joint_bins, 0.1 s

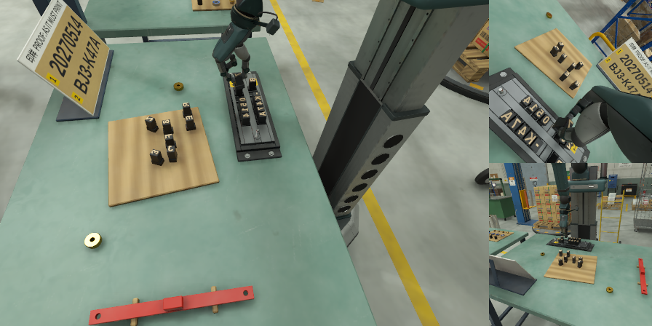R joints 11 58 136 -33 -9, 355 -45 113, -32 -4 -95, 95 -5 -32, 7, tips 16 31 124, 15 62 125, 7 44 63. Torso joints 930. Base. Camera 508 550 555, -18 -57 -80, -97 25 4

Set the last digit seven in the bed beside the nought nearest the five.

128 130 127 126 128 0 128 128 128 128 128 128 128 128 128 128 128 128 128
